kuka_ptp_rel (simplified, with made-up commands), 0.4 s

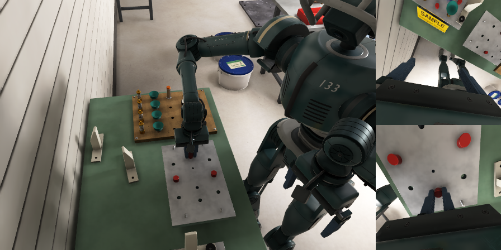R joints 69 44 -90 114 -110 84 -4, 388 -155 89, 1 -1 -100, 97 -25 1, 19. L joints 106 68 -77 129 -67 107 -115, 315 259 353, 0 0 -100, 0 -100 0, 110. Torso joints 486. Base. Camera 675 425 902, -30 -63 -72, -91 41 2

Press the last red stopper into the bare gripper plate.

R: PTP_REL {A1 -1.06, A2 -0.34, A3 -0.64, A4 -1.09, A5 -1.15, A6 -1.15, A7 -0.37}
R: GRIP(10.7)
L: PTP_REL {A1 -0.04, A2 -0.13, A3 -0.05, A4 -0.17, A5 -0.06, A6 0.01, A7 -0.05}
